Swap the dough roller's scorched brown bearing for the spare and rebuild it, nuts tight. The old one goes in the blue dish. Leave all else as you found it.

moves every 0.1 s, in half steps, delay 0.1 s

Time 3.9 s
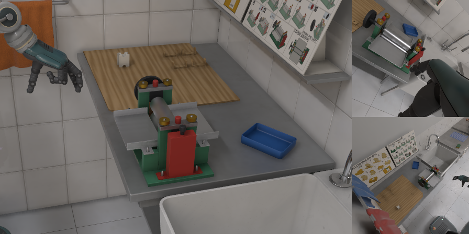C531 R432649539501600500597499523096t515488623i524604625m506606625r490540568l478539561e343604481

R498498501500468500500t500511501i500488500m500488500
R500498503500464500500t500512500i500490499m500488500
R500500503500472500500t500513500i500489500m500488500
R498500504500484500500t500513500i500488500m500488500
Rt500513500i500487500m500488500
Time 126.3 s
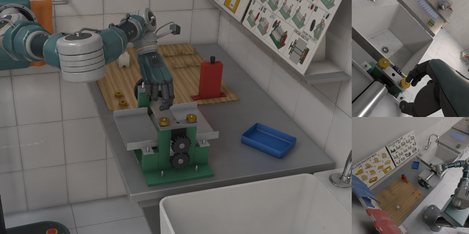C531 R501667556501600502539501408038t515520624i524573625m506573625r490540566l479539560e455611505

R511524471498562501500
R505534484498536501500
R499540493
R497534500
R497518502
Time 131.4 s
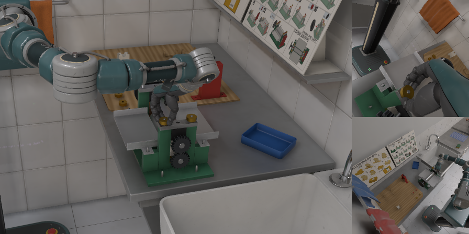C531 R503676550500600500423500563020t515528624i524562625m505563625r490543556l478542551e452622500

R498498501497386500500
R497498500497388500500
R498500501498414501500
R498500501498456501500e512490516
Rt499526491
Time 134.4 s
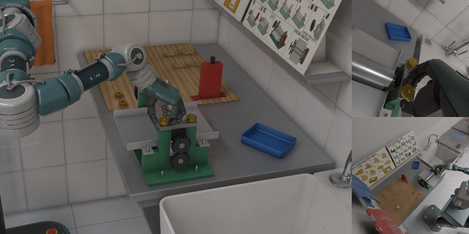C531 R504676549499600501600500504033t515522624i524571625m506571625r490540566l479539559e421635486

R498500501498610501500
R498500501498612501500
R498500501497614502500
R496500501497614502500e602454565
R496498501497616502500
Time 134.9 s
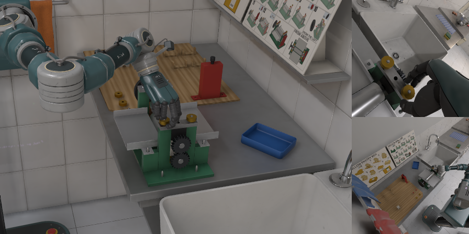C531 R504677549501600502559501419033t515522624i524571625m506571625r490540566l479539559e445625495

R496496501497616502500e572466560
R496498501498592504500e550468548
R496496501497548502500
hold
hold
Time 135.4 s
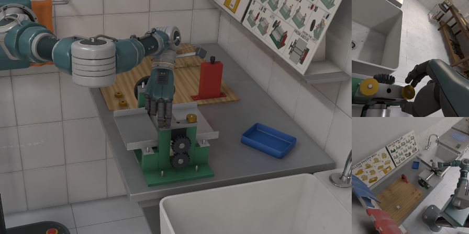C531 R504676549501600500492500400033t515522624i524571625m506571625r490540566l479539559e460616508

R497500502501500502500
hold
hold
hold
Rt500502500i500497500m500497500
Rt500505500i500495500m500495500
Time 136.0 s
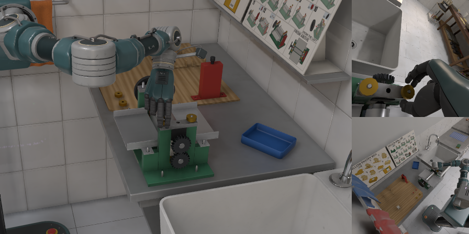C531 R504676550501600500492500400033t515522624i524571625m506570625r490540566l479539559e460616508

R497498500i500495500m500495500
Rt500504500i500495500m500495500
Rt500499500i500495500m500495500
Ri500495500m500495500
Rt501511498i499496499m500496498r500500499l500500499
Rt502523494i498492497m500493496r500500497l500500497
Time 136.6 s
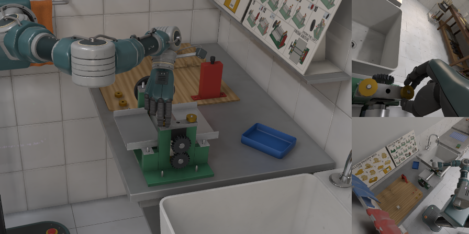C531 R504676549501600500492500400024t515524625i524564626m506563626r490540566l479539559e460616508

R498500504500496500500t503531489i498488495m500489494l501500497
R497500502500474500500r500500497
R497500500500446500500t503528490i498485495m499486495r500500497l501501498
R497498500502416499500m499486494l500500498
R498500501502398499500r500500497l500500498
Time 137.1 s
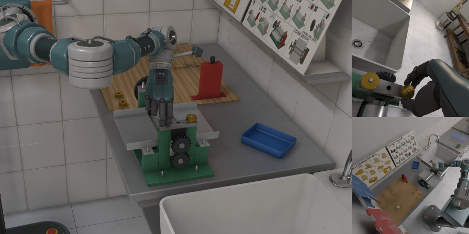C531 R504676549500600500510500400020t515528624i524564625m506563625r490540562l479539556e458617506

R498500501502390499500r500500497l500500498
R498500501502388499500
R497500502502388499500r499501497l500501498
R497498502500388497500
R498500504500390497500e397560466
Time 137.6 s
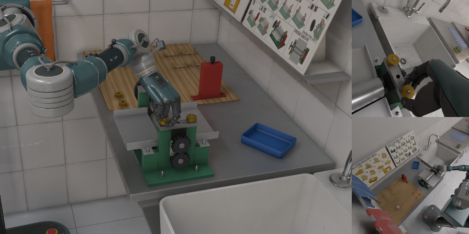C531 R504676549499600501586501450020t515528624i524564625m506563625r490540558l479540553e437628491

R497500502502392499500m500488495r500501499l500501499e417542478
R497500502503396500500
R497500502502400499500
R497500502502402499500r500502499l500501499
R497500502502404499500
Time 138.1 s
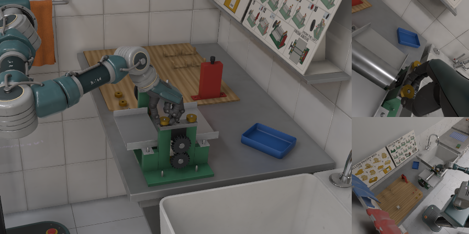C531 R504676549499600500592501540020t515528624i524564625m507563625r490542557l478541551e419636486

R497500502502402499500
R497498502500398500500
R497498502500394500500
R497500502501390502500
R497498502501388502500
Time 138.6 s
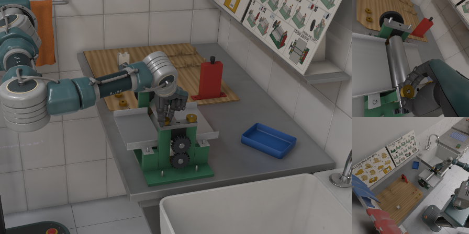C531 R504676549499600499527501596020t515528624i524564625m507563625r490543556l478542551e429631488

R496498501500388500500
R496498501502388499500e589460552
R496498501502388499500
R496498501500388500500
R496500501500388500500e567474557
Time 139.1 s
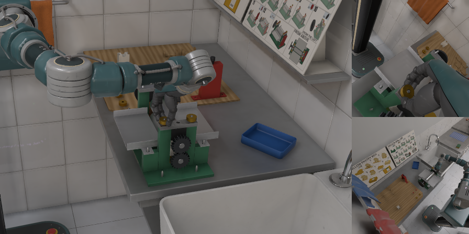C531 R504676550500600500434500576020t515528624i524564625m507563625r490543556l478542551e450622499

R496498501499388498500
R497498500499388498500e543476545
R497498500500400500500
R497498500498440501500
hold
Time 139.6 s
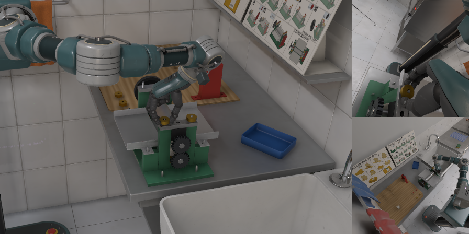C531 R503676550500600500401500489020t515528624i524564625m507563625r490543556l478542551e463616511

hold
R497500500500504500500t503526491i498487496m499488495
R498500501500510500500t501512497i499494498m499495498
R497500502499520498500t500499500i500501500m500501500
R497500502499534498500i500501500
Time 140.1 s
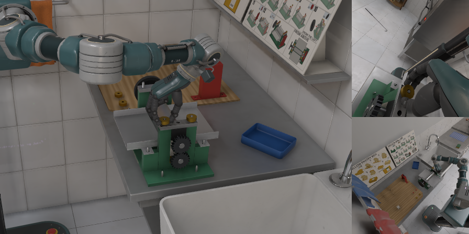C531 R504676550500600499402500482021t514528624i524564625m506563625r490543556l478542551e464616512

R497500502500566500500t501498500i500502500m501501500
R497500500500596500500t501499500i500502500m500502500e469514466
R497500500500610500500t501497500i500504500m500504500
R497498500500614497500t501496500i500505500m500506500r500498504l500498503
R497498502500614497500t500498500m500505499r500499503l500499503
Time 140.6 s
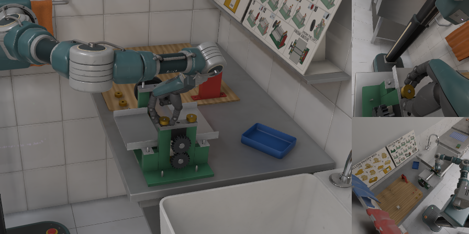C531 R504676549500600499410500543028t515525624i524567626m507567626r490543556l478542551e458619505

R497496502502616499500m500502500r500498507l501498506
R498496504500616500500r500500504l501499503
R497498502500616500500r500499503l501498504
R498498501500614497500r500500502l501499503
R498498501500612497500e410544469
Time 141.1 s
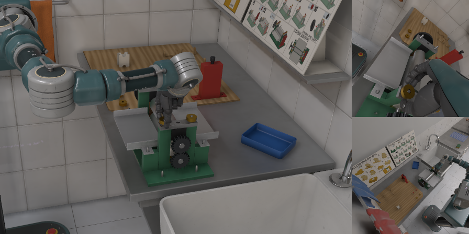C531 R504676549498600499489501599034t515522624i524571626m507571625r490541562l479539556e438627492

R497496502500608497500r500500502
R498496504500604497500m499499499r500500502l500500501
R498500501502600499500m499497499e451520490
R498498501502596499500r500499501
R498498501499596498500
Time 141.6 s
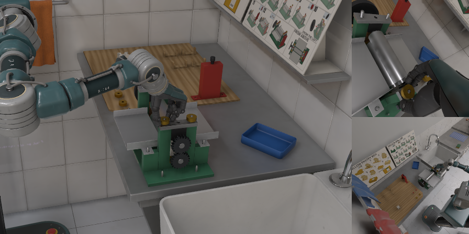C531 R504677549498600500574501568033t515522624i524571626m506571625r490541565l479539559e420635486

R498498504499596498500e511496501
R498498504500598500500
R500498503500604500500
R498502501498608501500
R498500501498610501500
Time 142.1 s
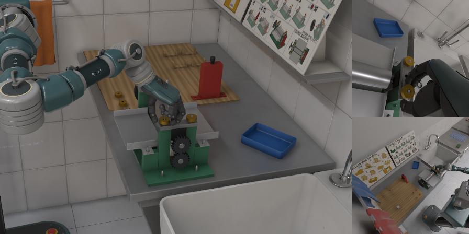C531 R504676549500600502599501487033t515522624i524571626m506570625r490540566l479539559e426633487

R498500501497614502500
R498498501497616502500
R498498501497614502500e596458565
R496498501497614502500
R494496499497610502500e565458561
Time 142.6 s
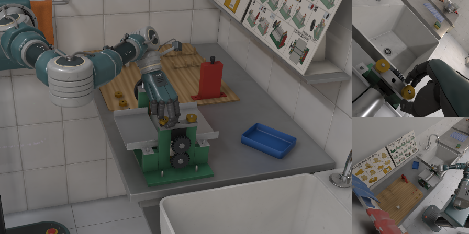C531 R504676549501600502544501410033t515522624i524571626m506570625r490540566l479539559e451622500

R494498502497576502500
hold
R493500501500506503500
hold
R498498501
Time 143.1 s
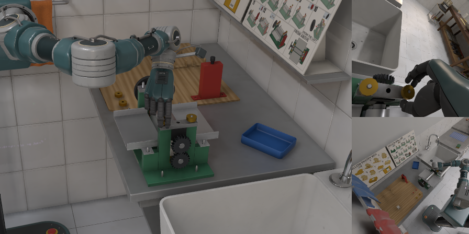C531 R504676549501600500492500400033t515522624i524571626m506570625r490540566l479539559e460616508

hold
Rt500505500i500494500m500495500
hold
Rt500505500i500494500m500495500
Rt500499500i500494500m500495500
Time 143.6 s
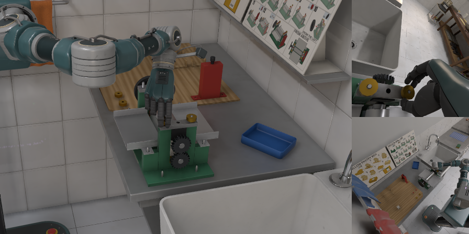C531 R504676549501600500492500400027t515525625i524567626m506567625r490540566l479539559e460616508

Ri500494500m500495500
Rt500502500i499498500m500499500
Rt501513497i499496498m500497498r500500499l500501499
Rt502525493i498492497m500493496r500500497l500500498
Rt502525492i498490496m499491496l501500497
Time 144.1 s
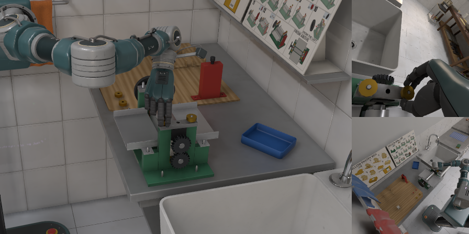C531 R504676549501600500492500400023t515525625i524563626m506564625r490540566l479539559e460616508

Rt501521494i498491497r500500497l501501497
R496500501500488500500i499490497r500500497l501501497
R496500501502464499500i499490497r500500497
R496500501502434499500t501523493i498489497m500489496r500500497l500500498
R496500501502408499500t502526491i498487496m500488495r500500497l500500498e444518450
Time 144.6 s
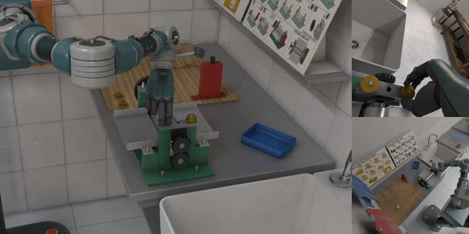C531 R504676550501600500503500400021t515527624i524563625m506564625r490540561l479540555e459617507

R497500502500394500500t502528490i498486495m500487495l500500498
R497500502500388500500r500501498l500501498
R497500502500388500500
R497500502502386499500t501528490
R497500502502388499500r499501499l500501499e387572456
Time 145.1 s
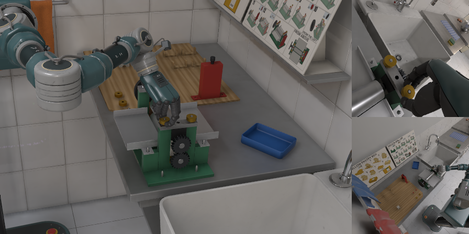C531 R504676549499600501580501439020t516528624i525562625m506563625r491541557l479541552e441625493

R496500501502390499500
R497500502502392499500e422530477
R497500500503398498500r500501499
R497498500502402499500
R498498501502402499500
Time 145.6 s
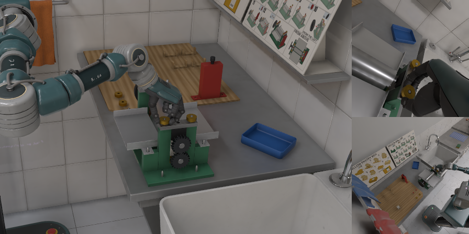C531 R504676549499600500595501530020t515528624i525562625m506564625r490542556l478542551e420635486

R498500501502402499500
R500500500503400500500
R500500500503396500500
R500498500503392500500
R498498501500390500500
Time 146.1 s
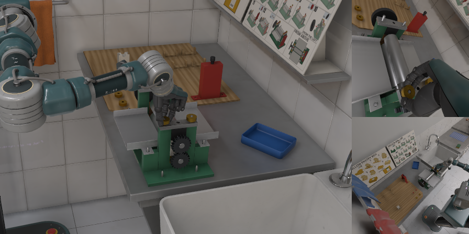C531 R503676549499600499538501593020t515528624i525562625m506564625r490542556l478542551e426632487

R500500503500388500500
R500498503501386502500e595460550
R500498503501386502500
R500498503500388500500e584462559
R500498503500388500500
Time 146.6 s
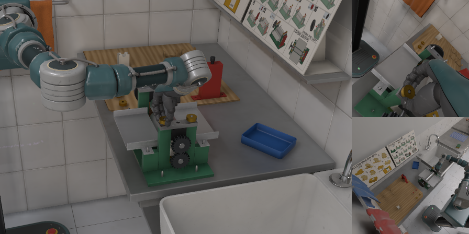C531 R503676549500600499444500583020t515528624i525562625m506564625r490542556l478542551e448623497

R500498503500388500500e565470558
R498498504498386501500
R498498504498386501500
R498498504498414501500e525488529
R498498504500458500500
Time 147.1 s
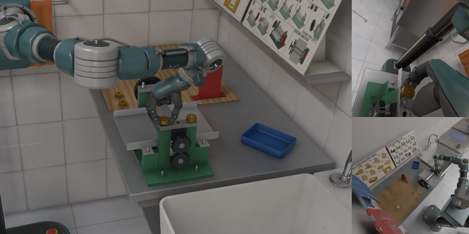C531 R504676549501600500400501499020t515528624i525562625m506564625r490542556l478542551e462617510

R497498502500488500500
hold
Rt502527490r500501500
R498498504500502500500t501513496i498494498m500494497
R498500504500506500500t500499500i499500500m500499500r500499500
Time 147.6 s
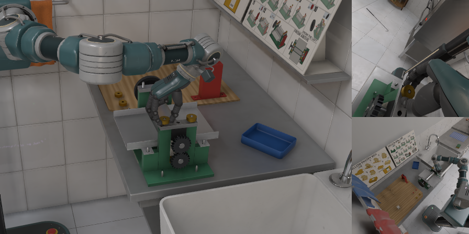C531 R504676549500600500402500480020t515528624i525562625m506564625r490542556l478542551e464616512

R498500504500514500500i500501500m500501500r500499500
R498498504499524498500t500498500i500501500m500501500
R497500502499552498500t500499500i500502500m500502500
R497500502500584500500t500497500i500502500m500503500
R497500500500606500500t500496500i500506500m500505500r500498502l501498502e461516459
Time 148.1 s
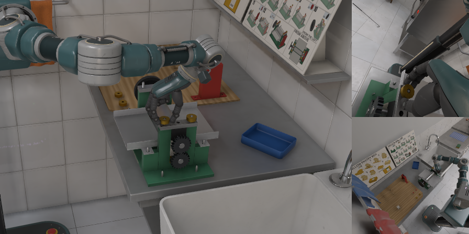C531 R504676550500600499400500499026t515525624i525565626m506567626r490542556l478542551e463617510

R497498500500614500500t500498500i499506499r500499506l500498505
R496498501500614500500i499504500m500502500r500500505l500499504
R497498502500614500500r500500504l500499503
R497498502499614498500l500500502
R498498501500614497500i500499500r500500502
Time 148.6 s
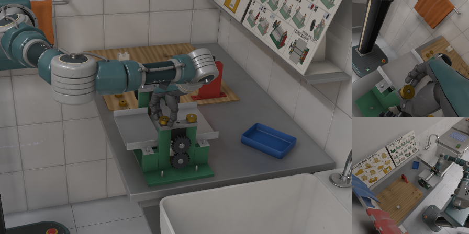C531 R504676550499600499443500582034t515523624i524572626m506571626r490541562l478540555e449623498

R497498500500614497500r500500502l500500502
R497498500500614497500r500500502e406544464
R497498502499610498500r500500502l501500502
R498498504500604497500r500500502e430538481
R497498502500600497500
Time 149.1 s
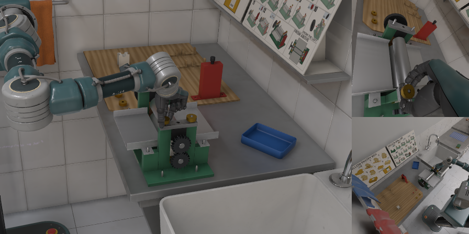C531 R504676549498600499539501592033t515523624i524571626m506571626r490540565l478539558e426633487

R497498502502596499500l500500501
R497500502500596500500e486506498
R498500501500596500500
R498498501500598500500
R498498501498602501500
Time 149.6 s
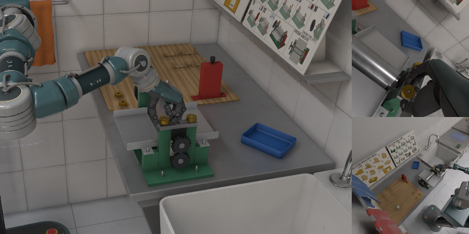C531 R504676549499600501595500530033t515523624i524571626m506571626r490540566l479539560e420636486

R500500503498606501500
R500500503498610501500
R497500502498612501500
R498498501497614502500e607452556
R496498501497614502500
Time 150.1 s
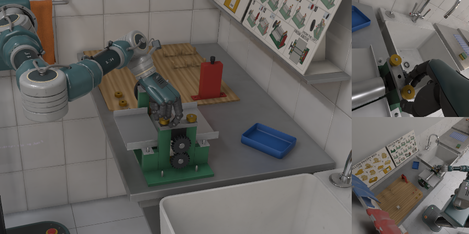C531 R504676549501600502581501441033t515523624i524571626m506571626r490540566l479539560e439627492

R497496500497616502500e588462564
R496500501497616502500e572464560
R496498501497592502500e550464548
R496496501497548502500
hold
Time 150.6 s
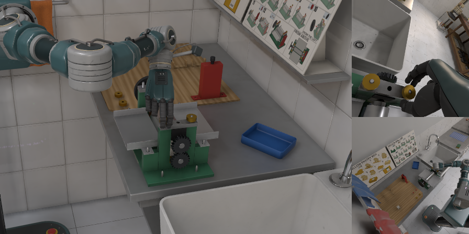C531 R504676550502600501498501400033t515523624i524571626m506571626r490540566l479539560e459617507

hold
hold
Rt500505500i500494500m500494500
hold
Rt500505500i500494500m500494500
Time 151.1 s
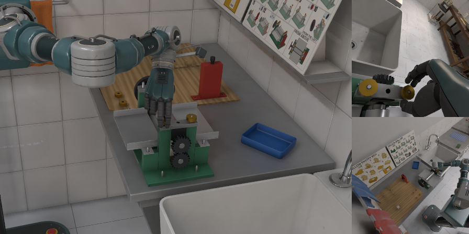C531 R504676549501600500492500400031t515524624i524570626m506570626r490540566l479539560e460616508

Rt500499500i500494500m500494500
Rt500499500i500494500m500499500
Rt500506499i499497499m500496498
Rt502519495i498494497m499492496r500500498l500500498
Rt503528491i498490496m499488495r500500497
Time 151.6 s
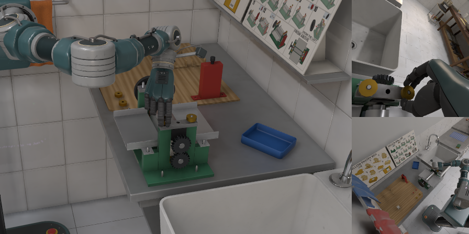C531 R504676549501600500492500400024t515525625i524562626m507565626r490540566l479539560e460616508

R495500504500486500500t502521494i499491497m499490496l501500497
R494500502500460500500m500489496r500500497
R494498499502432499500t501519494i498490497r500500497l501501498
R496500501503408500500t500522492i498489496m500488495l500500498
R496500501500394500500t499525491i498488496m499487495r500500497l500500498
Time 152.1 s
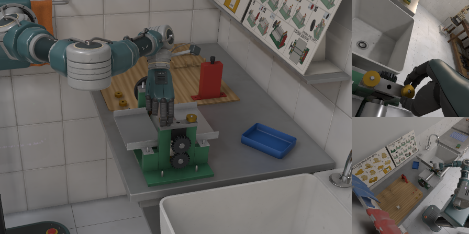C531 R504676549501600501517500402020t517528624i524563625m506564625r491540562l479540556e457618505

R496498501500388500500t499527490i498486495m499486494l500500498
R497498502502386499500r499500497l500501498
R496500501502386499500l500501498
R496500501500388497500t499527490r500501498l500501498e390566459
R496500501500390497500
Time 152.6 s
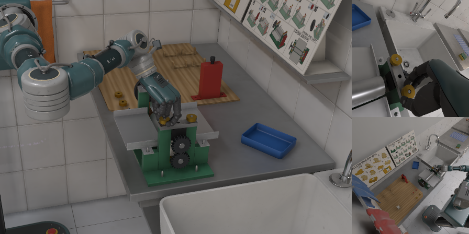C531 R504676549499600501591501458019t517529624i524563625m505564625r490540558l479541553e434629490

R497500502502394499500e427532481
R497498500502398499500t498526490r499501499l500501499
R497498500502400499500
R497498500502402499500
R497498500503402500500r500502499
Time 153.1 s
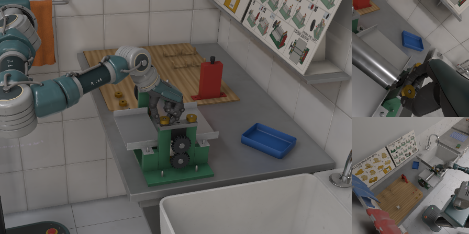C531 R504676549499600499588501548019t516529624i524562625m505564625r490542556l478542551e419636486

R500498500503400500500
R500498500503396500500
R498498501502392499500
R498498501500390500500
R498498501501388502500
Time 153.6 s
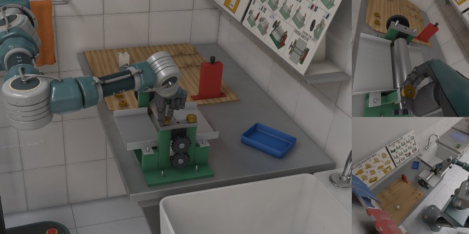C531 R503676549499600499518501598019t516529624i524562625m505564625r490543555l478542551e430631489

R500498503501386502500e593458552
R500498503501386502500
R498498501500388500500
R498498504500388500500e573472558
R498498504500386500500e565470558
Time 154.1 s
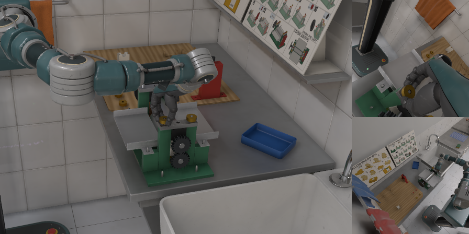C531 R503676549500600500428500569019t516529624i524562625m505564625r490543555l478542551e452622500

R497498502498386501500
R497498502498388501500t498527490i498488496e542482544
R497494502498418501500
R495490504
R495490504500490500500
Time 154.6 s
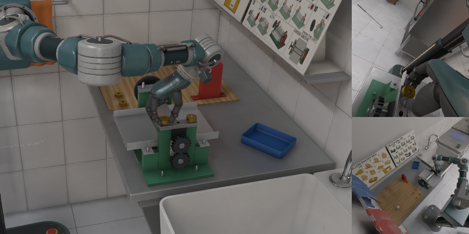C531 R504676549501600499401501484019t515529624i525562625m505565626r490543555l478542551e463616511

R495492504
hold
hold
R495476504e502482506
R495456506500502500500t501524492i497490497m501486494e498466507
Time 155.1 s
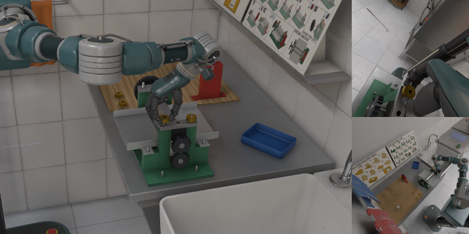C531 R504675549501600499402501480019t513529624i525561625m505565626r490543555l478542551e463616511

R493456513500512500500t501522493i497491497m501487495e496470505
R490472520500526500500t502520494i498492497m500488495e498488501
R490486526500534500500t502516495i499494498m499489496e499498498
R486494531500538500500t502513497i499496499m499491497e498500497
R483498533500540500500t502512497
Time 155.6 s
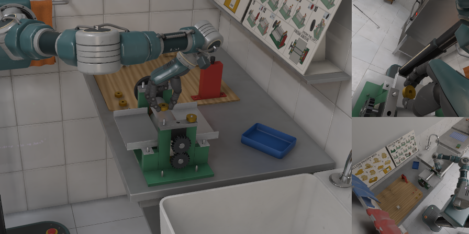C531 R502667553501600500400501494020t512528624i524561625m506566626r490543555l478542551e463611512

R483498536500542500500
R484496535500542500500t502514496i499494498m500491496
R484498535500540500500t502512497i499495499m500492497
R484498535503540500500
R484498535503540500500
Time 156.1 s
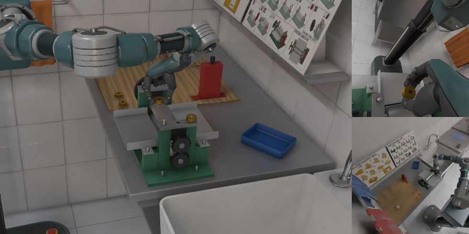C531 R499667562500600499405501530021t513528624i523562625m506565626r490543555l478542551e461612510

R483498533500540500500t501514497i499494498m500491497e487504487
R484496535500540500500t501516496e485508484
R484496535502540499500t501514496e482514481
R483498536502540499500t502516495m500491496e484516482
R482498539502540499500t502517495i499493498m500490496
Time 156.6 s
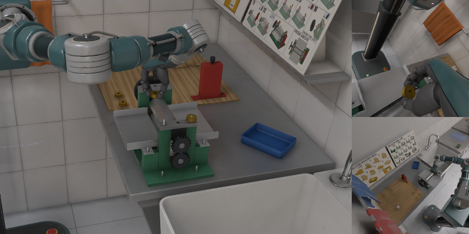C531 R496667570500600500421500562021t514528624i524562625m506565626r490543555l478542551e457614506

R483496541500540500500t502514496i499494498m500491496
R483498541500540500500t501516495m499490496
R482498539500540500500t501517495i498493497
R482498539502540499500t501516496i499494498m499491497
R482498539502540499500t501517495i499493498m500490496
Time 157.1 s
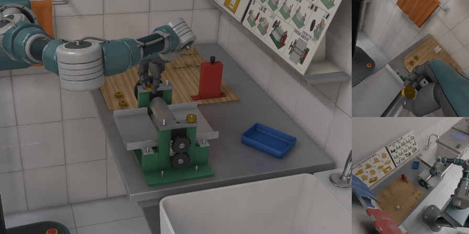C531 R492667580500600499448500585020t514528624i524562625m506565626r490543555l478542551e454616502

R481498540502540499500t501514496i499494498m500491496
R480498543500540500500t501516496i498493498m500490496
R480496546500540500500t501517495
R480496546500540500500i499493498e494492495
R480498546502540499500t501516496i499494498m500491497e496490498
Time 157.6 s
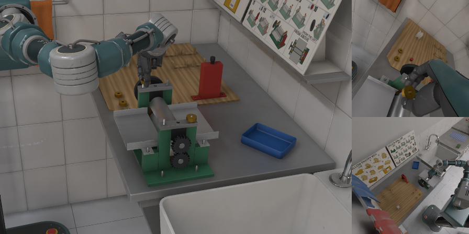C531 R488666591500600500481500598020t514528624i523562625m506565625r490543555l478542551e451617500

R478498547502540499500t502517495i499493498m500490496e501484504
R478500547500540500500e507486509
R480500546500540500500e512496509
R478502550500540500500t501514496i499494498m500492497
R476504554502542499500t500512497i499495498m500493497
